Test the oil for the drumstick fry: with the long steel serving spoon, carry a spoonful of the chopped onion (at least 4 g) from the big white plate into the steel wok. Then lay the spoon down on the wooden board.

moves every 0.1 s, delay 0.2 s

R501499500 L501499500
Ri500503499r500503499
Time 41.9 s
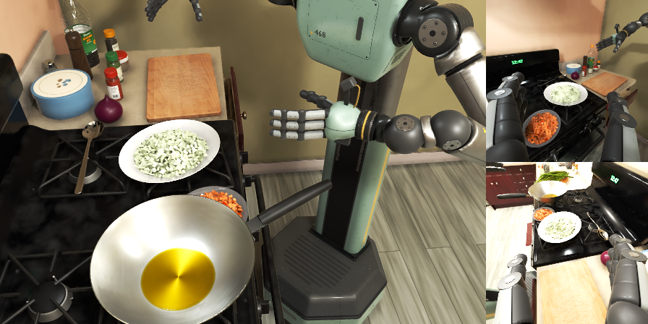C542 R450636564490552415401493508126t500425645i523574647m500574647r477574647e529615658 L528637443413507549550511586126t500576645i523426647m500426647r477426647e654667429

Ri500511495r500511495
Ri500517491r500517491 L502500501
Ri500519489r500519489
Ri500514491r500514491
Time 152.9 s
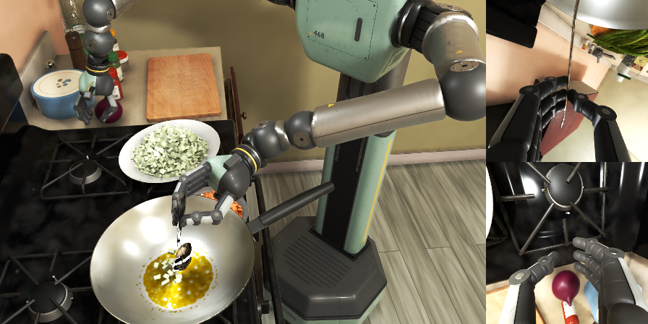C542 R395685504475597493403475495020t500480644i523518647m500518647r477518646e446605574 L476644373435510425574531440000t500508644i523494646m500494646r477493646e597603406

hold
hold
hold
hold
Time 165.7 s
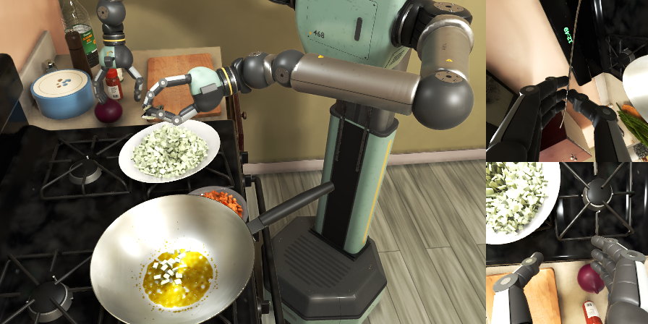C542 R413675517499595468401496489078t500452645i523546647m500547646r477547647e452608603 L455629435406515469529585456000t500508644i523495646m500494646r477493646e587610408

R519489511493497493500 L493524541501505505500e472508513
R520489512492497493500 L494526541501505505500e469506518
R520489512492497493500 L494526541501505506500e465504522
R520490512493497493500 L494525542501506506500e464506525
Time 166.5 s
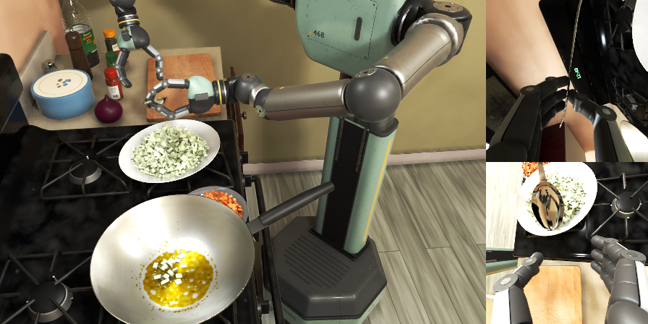C542 R429667527521584450403512480078t500452645i523546647m500547646r477547647e461612621 L447651472401503485509590457000t500508644i523495646m500494646r477493646e562616423

R510507495 L498510519501503503500
R508508494 L501506510
R506507494
R504504496
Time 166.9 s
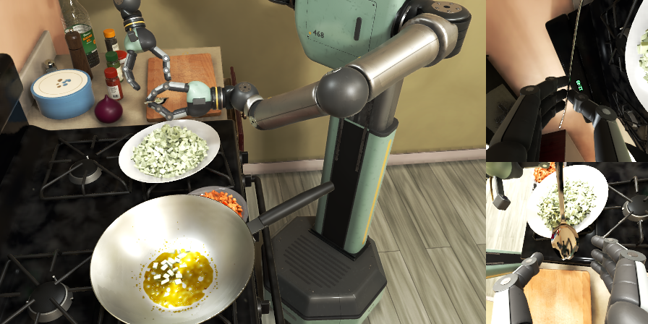C542 R434669526526580446404516477078t500452645i523546647m500547646r477547647e463614624 L444659484400497491502590457000t500508644i523495646m500494646r477493646e552621433

R502501499
hold
hold
hold
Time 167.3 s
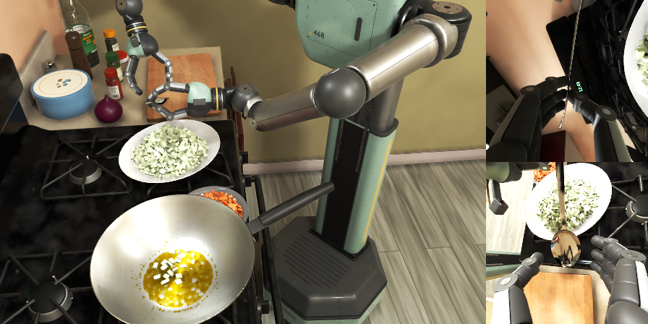C542 R435672524526580446404516477078t500452645i523546647m500547646r477547647e463615623 L444660485400497491501590457000t500508644i523495646m500494646r477493646e551622434

hold
hold
hold
hold
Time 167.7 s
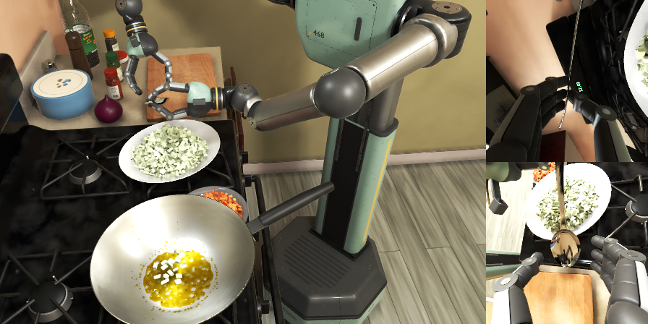C542 R435672524526580446404516477078t500452645i523546647m500547646r477547647e463615623 L444660485400497491501590457000t500508644i523495646m500494646r477493646e551622434

hold
hold
hold
hold
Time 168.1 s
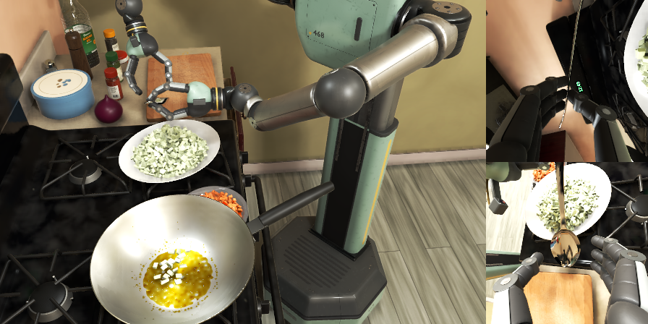C542 R435672524526580446404516477078t500452645i523546647m500547646r477547647e463615623 L444660485400497491501590457000t500508644i523495646m500494646r477493646e551622433

hold
hold
hold
hold
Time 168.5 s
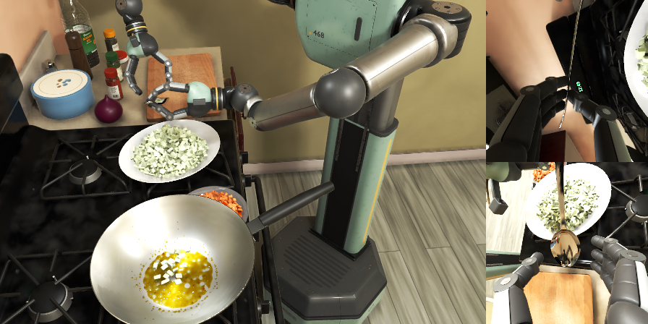C542 R435672524526580446404516477078t500452645i523546647m500547646r477547647e463615623 L444660485400497491501590457000t500508644i523495646m500494646r477493646e551622433

hold
hold
hold
hold
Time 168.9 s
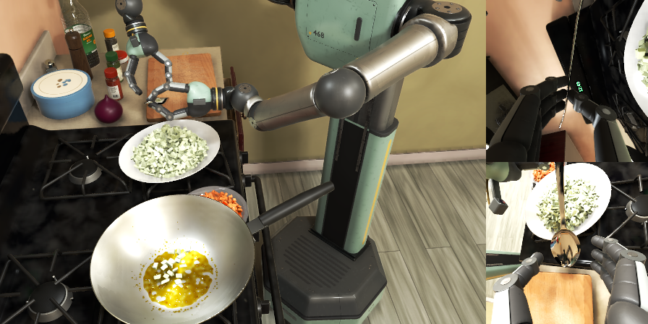C542 R435672524526580446404516477078t500452645i523546647m500547646r477547647e463615623 L444660485400497491501590457000t500508644i523495646m500494646r477493646e551622433

hold
hold
R504505497
R506511494
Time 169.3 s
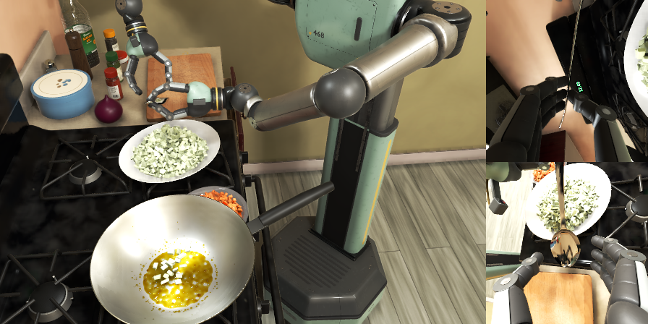C542 R435672524526580446404516477078t500452645i523546647m500547646r477547647e463615623 L444660485400497491501590457000t500508644i523495646m500494646r477493646e551622433

R507513493
R507512494
R506510495
R505508496
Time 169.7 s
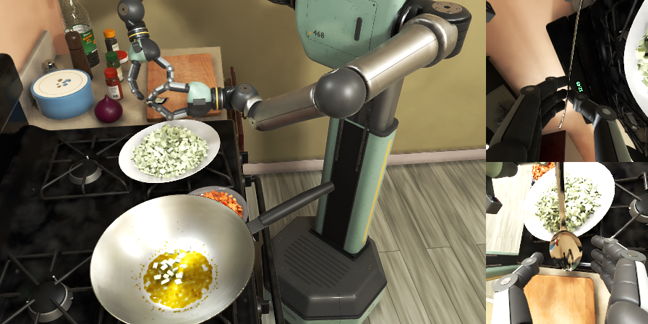C542 R437676522526580446404516477078t500452645i523546647m500547646r477547647e462615623 L444660485400497491501590457000t500508644i523495646m500494646r477493646e551622433

R504506496
R504505496
hold
R502500499
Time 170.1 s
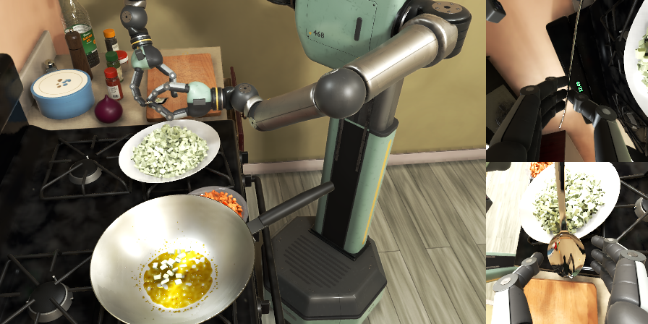C542 R438680520526580446404516477078t500452645i523546647m500547646r477547647e462615622 L444660485400497491501590457000t500508644i523495646m500494646r477493646e551622433

hold
Rt500503499i500497499m500496500r500498499
Rt500507499i500494499m500493500r500494499
Rt500510500i500491500m500489501r500491500
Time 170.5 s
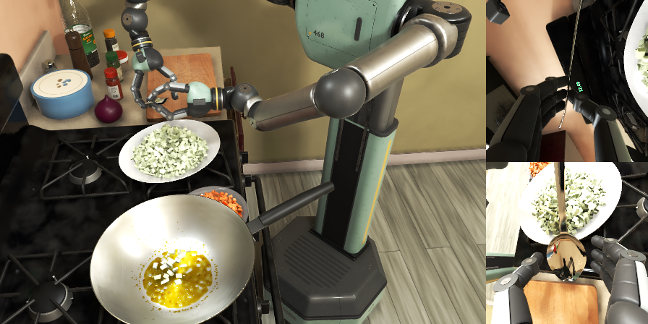C542 R438681520526580446404516477078t500452645i523546647m500547646r477547647e462615622 L444660485400497491501590457000t500508644i523495646m500494646r477493646e551622433

Rt500511500i500489500m500488500r500489500
Rt500511500i500488500m500488500r500488500
Rt500507500i500494500m500498500r500493500
Rt500505499i500499500m500499500r500499500
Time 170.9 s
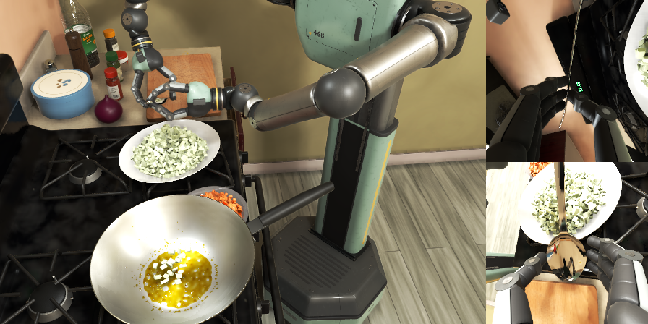C542 R438681520526580446404516477060t500460645i523538646m500538647r477539647e462615622 L444660485400497491501590457000t500508644i523495646m500494646r477493646e551622433

Rt500515496i500497499m500493498r500497499 L502499500501500500500
Rt500524493i500491498m500486497r500492498
Rm500485497r500491498
Rt500526492i500485497m500480496r500487497
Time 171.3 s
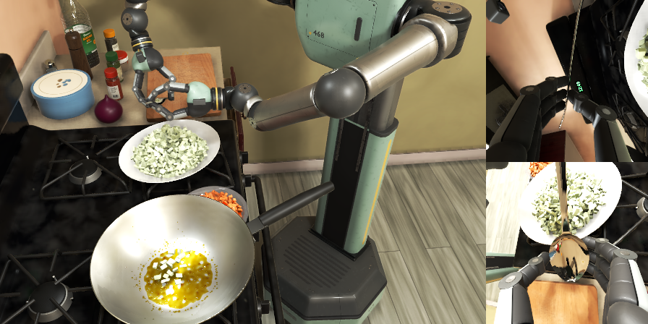C542 R438681520526580446404516477053t500465645i523532646m500536647r477533646e462615622 L444660485400497491501590457000t500508644i523495646m500494646r477493646e551622434

Rm500479496r500487498
hold
hold
Rr500489498
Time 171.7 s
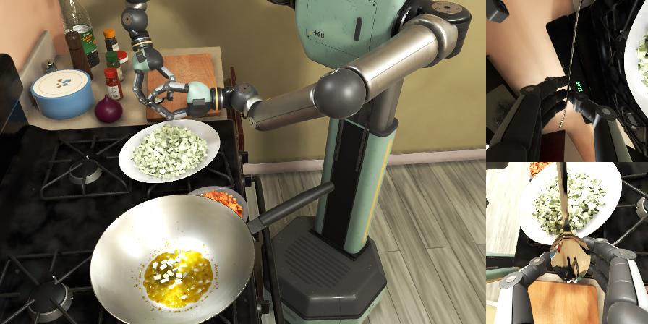C542 R438681520526580446404516477049t500467644i523530646m500534646r477530646e462615622 L444660485401497490501591458000t500508644i523495646m500494646r477493646e551622434

hold
hold
hold
hold
